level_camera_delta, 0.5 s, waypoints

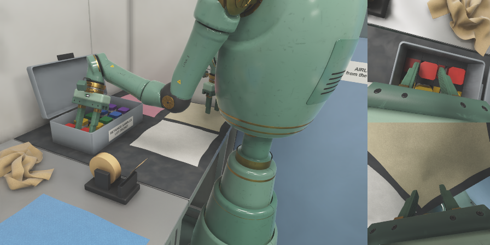R 158 394 1006, 0 100 0, 72 0 69, 49. L -289 393 740, -14 91 -40, -93 1 36, 44. Base. Camera 455, 4 42 91, 100 -9 0

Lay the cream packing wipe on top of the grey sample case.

R500500500500500500500 L505437511502512496503 B500500500
